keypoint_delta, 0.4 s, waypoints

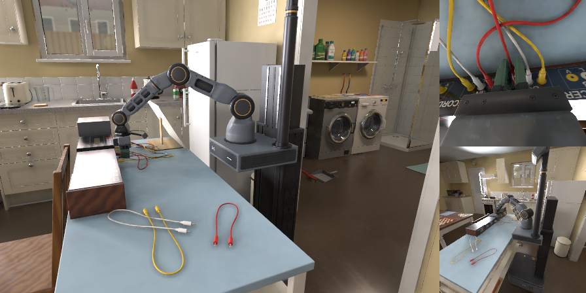R -453 423 1273, 1 100 1, 40 1 -92, 11. Base. Camera 472, 0 28 96, 100 -1 0

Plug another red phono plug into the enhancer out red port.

R491500496503500491495500510
